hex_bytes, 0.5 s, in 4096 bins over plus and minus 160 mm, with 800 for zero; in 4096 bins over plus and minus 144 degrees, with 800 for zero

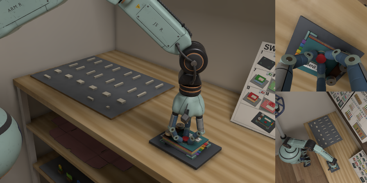R 154 529 765, 1 100 -2, -71 2 70, 18, tips 0 -17 147, 15 9 146, -15 9 146. Base. Camera 580, 1 44 90, 100 -2 0

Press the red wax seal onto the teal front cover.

800800800800800800D268007A180F85C833811798842817800800800
